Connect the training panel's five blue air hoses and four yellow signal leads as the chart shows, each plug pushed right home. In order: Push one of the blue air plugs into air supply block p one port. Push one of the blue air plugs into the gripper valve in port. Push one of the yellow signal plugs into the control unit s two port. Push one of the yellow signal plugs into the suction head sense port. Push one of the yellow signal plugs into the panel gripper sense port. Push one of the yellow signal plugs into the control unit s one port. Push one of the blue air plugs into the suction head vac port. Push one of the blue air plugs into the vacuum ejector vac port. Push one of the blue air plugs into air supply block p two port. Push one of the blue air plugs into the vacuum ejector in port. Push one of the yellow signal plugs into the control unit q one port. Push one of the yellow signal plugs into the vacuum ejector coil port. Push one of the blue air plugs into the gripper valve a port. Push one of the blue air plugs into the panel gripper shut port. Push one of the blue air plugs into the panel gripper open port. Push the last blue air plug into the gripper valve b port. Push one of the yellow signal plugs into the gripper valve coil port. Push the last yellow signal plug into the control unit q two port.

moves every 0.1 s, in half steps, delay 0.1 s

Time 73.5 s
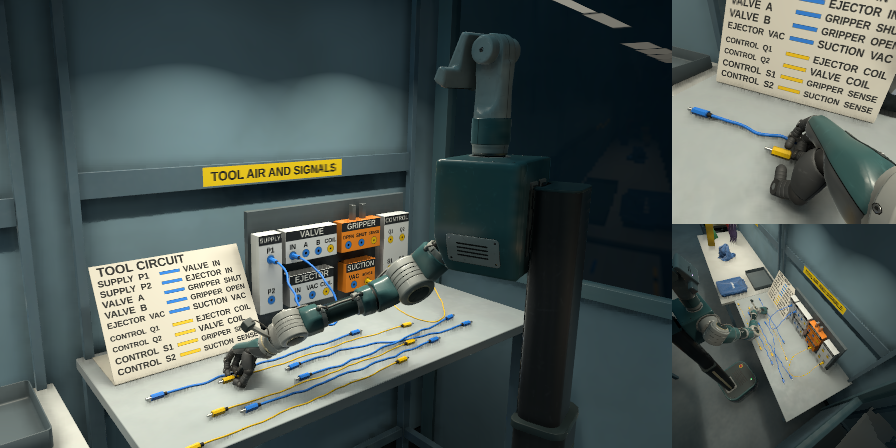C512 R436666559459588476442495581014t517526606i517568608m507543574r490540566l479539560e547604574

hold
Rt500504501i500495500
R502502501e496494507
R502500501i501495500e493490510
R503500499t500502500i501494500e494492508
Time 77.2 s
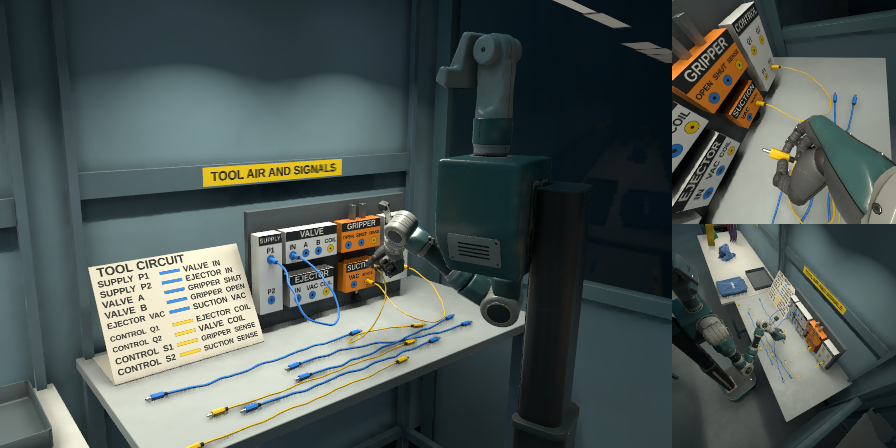C512 R528614635435569532568534566001t518534606i518557608m507545563r490543556l478541551e606619581

R534484626483502486500e486458587
R532486622486502488500e494452585
R529490613491502492500e496456572
R524492602494502494500e492462555
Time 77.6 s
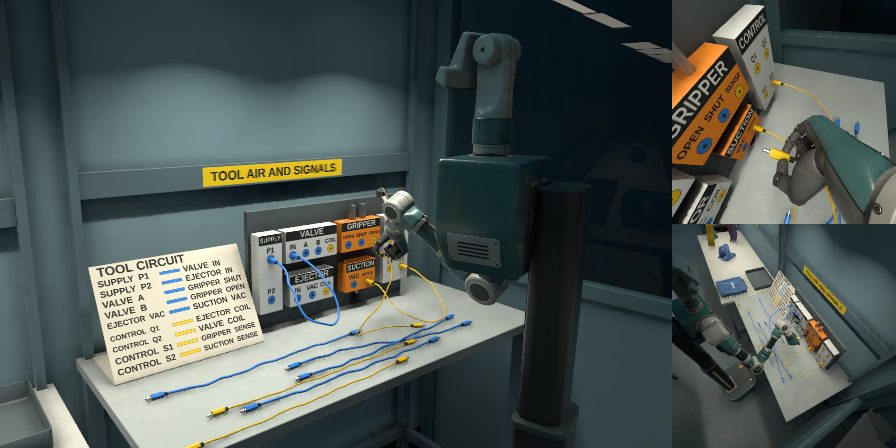C512 R535611663443579523572534560001t518534606i518557608m507545563r490543556l478541551e603611599

R517494586e491468542
R512496573e492472533
R506500552
R503500531500500500500
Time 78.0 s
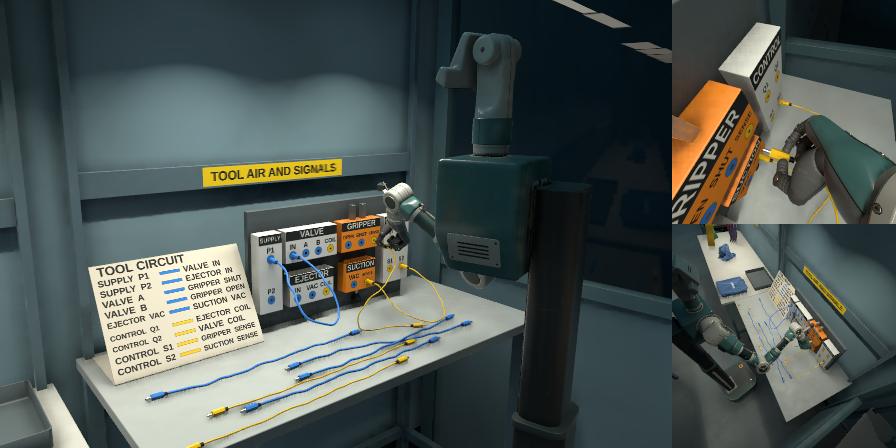C512 R539610683446581521574534558001t518534606i518557608m507545563r490543556l478541551e601604609

R503498514
R501498506
hold
hold
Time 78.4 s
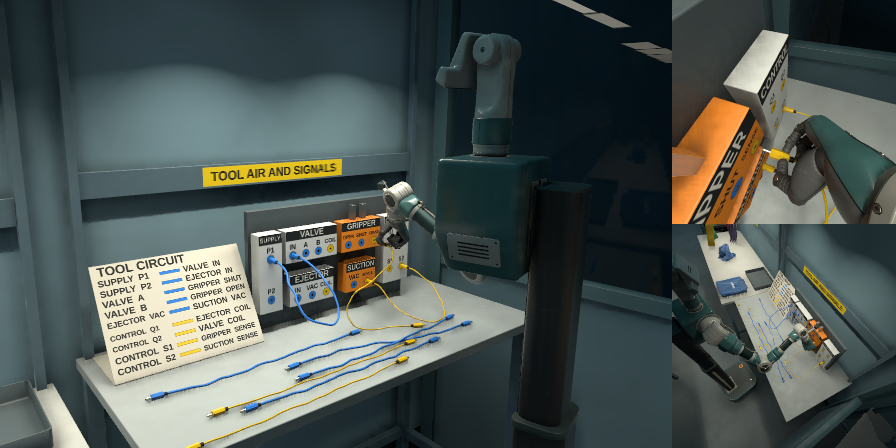C512 R540610688446582520574535558001t518534606i518557608m507545563r490543556l478541551e600602611

hold
hold
hold
R501498496
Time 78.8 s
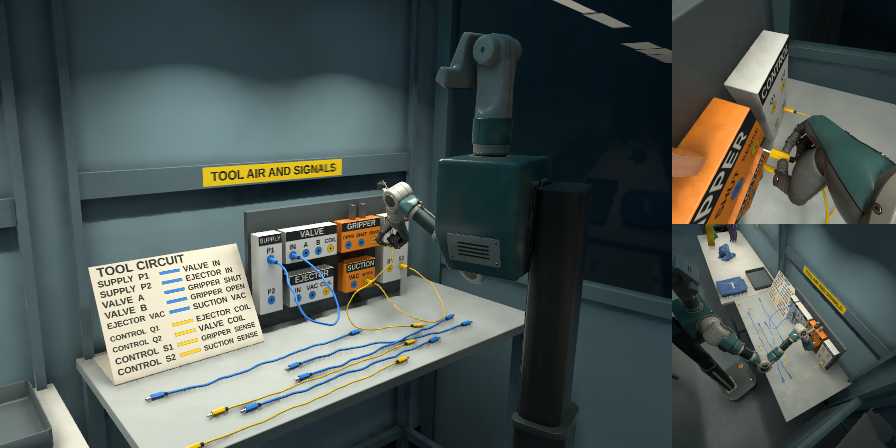C512 R540610688446582520574535558001t518534606i518557608m507545563r490543556l478541551e600602611

hold
hold
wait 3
R497498498501504498500
R493498500501506498500
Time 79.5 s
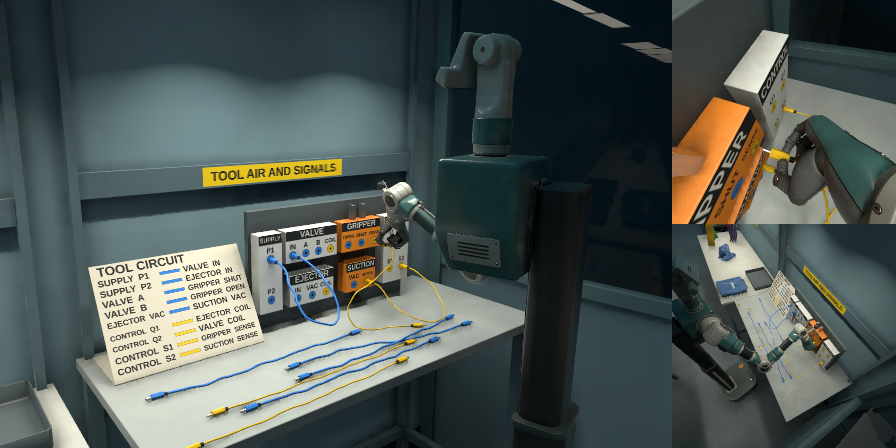C512 R540610688446582521574534558001t518534606i518557608m507545563r490543556l478541551e600602611

R492498502498508499500
R493498503498508499500
R493498503
R492498504
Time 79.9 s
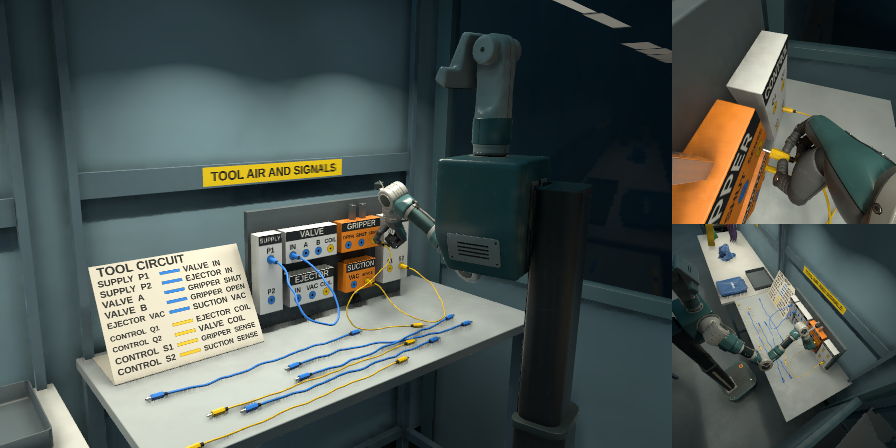C512 R538611689448582523577534553001t518534606i518557608m507545563r490543556l478541551e597601612

R495498504
R496496502
R498492503
R499488504
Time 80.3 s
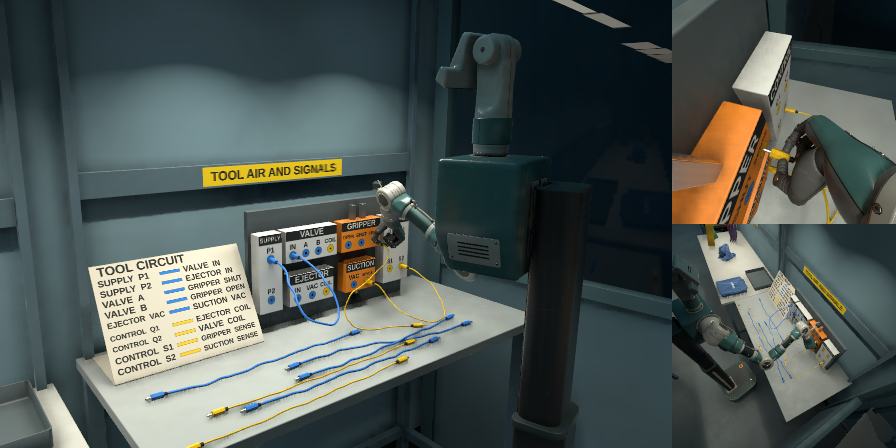C512 R537610690448582523578534553001t518535606i518557608m507545563r490543556l478541551e595600612

hold
R500492500
hold
hold
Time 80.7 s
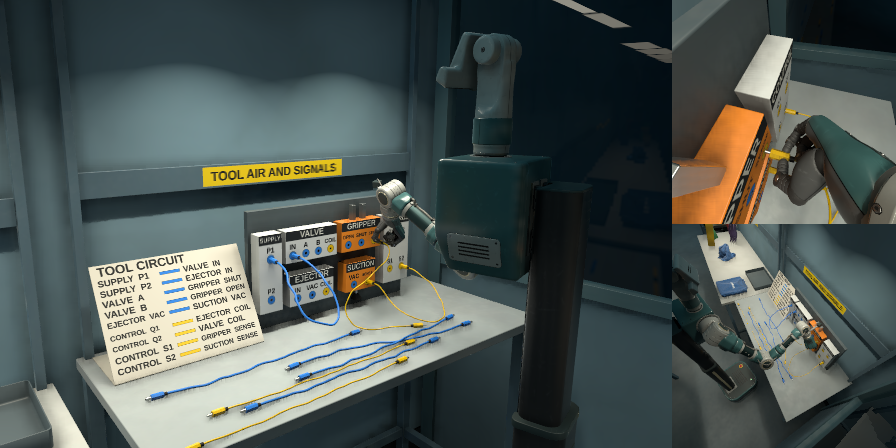C512 R537609691448583523578534553001t518535606i518557608m507545563r490543556l478541551e595600613

R494494506
R491492511
R486492514
R483492518
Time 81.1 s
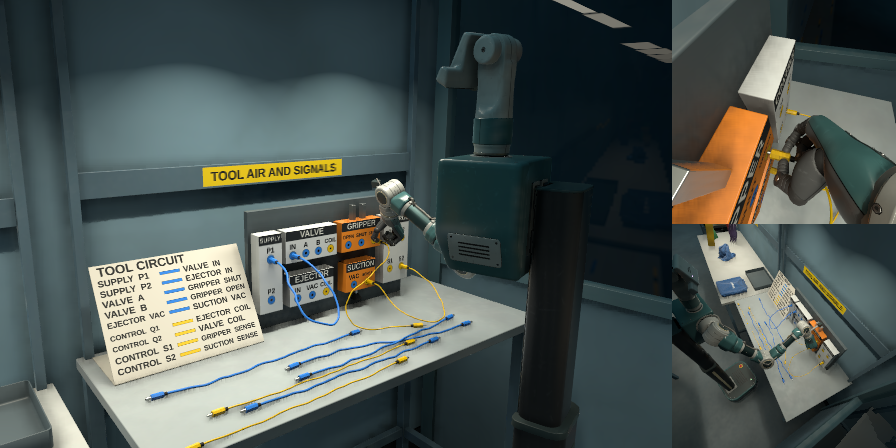C512 R537609692449583523578534553001t517535606i518558608m507545563r490543556l478541551e594599614

hold
R490492508
hold
hold
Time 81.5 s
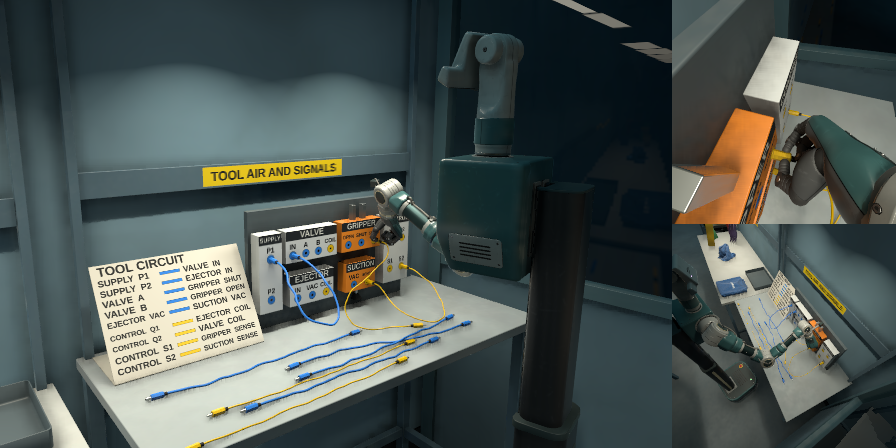C512 R536609693449583523578534553001t516535605i518558608m507545563r490543556l478541551e592598614

R499494497
R506496487
R507496486
hold
